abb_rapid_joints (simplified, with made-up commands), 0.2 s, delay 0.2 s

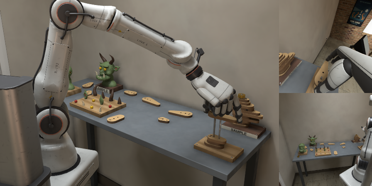R joints 56 7 112 -51 35 86, 373 -549 1026, 34 -13 -93, -38 -92 -1, 80, tips 22 -2 178, 21 134 180, 9 64 89, -14 61 79, -31 59 72. Torso joints 489. Base. Camera -755 -594 1513, 89 30 -35, 31 -95 -1
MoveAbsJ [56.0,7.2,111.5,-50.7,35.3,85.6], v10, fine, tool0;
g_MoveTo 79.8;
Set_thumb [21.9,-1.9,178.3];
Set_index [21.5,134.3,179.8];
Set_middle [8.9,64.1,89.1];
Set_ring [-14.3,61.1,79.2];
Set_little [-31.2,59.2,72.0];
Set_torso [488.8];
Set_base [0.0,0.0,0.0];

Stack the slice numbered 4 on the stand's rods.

MoveAbsJ [56.0,10.3,114.5,-57.5,30.4,96.3], v150, fine, tool0;
g_MoveTo 64.9;
Set_thumb [21.8,3.4,179.2];
Set_index [21.6,127.5,180.9];
Set_middle [8.9,64.5,89.1];
Set_ring [-14.6,61.5,78.7];
Set_little [-30.5,59.0,72.5];
Set_base [-0.1,-0.2,0.0];
